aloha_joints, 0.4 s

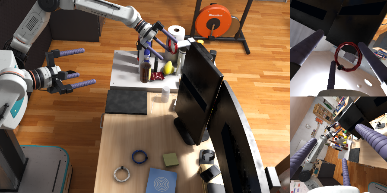R joints 148 71 85 112 96 61 6, 538 -211 747, 76 60 -23, 59 -80 -12, 116. L joints 147 13 18 70 32 -27 -1, 875 133 587, 79 -46 -41, 13 77 -62, 103. Torso joints 711. Camera 729 -962 1426, 3 68 -73, 100 1 5
[2.563, 0.231, 0.319, 1.213, 0.554, -0.474, -0.022, 0.89, 2.579, 1.248, 1.488, 1.948, 1.668, 1.073, 0.102, 1.00, 0.711]

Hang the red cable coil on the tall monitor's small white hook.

[2.429, 0.217, 0.329, 0.992, 0.562, -0.582, 0.011, 0.76, 2.580, 1.249, 1.489, 1.949, 1.669, 1.074, 0.102, 1.00, 0.711]
